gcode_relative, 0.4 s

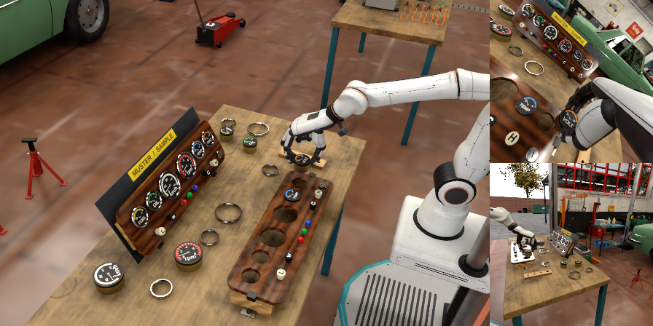R 545 94 135, 0 -2 -100, 100 9 0, 47, tips 22 32 177, 34 100 178, 9 101 178, -14 60 80, -31 59 72. Base. Camera 256 1339 1114, 29 -73 -62, -92 -39 3

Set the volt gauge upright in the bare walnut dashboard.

G91 G1 X-10.2 Y31.3 Z-18.0 A0.0 B-0.1 C3.9 S32.6
